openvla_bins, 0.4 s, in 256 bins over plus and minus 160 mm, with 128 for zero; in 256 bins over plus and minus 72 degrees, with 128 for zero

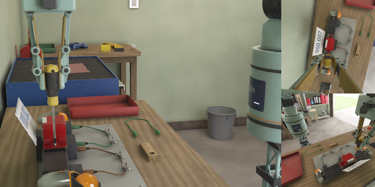R -217 -37 1007, -1 97 24, 96 -6 26, 32. Camera 434, 0 -97 -23

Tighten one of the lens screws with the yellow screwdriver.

129 128 128 127 189 143 0
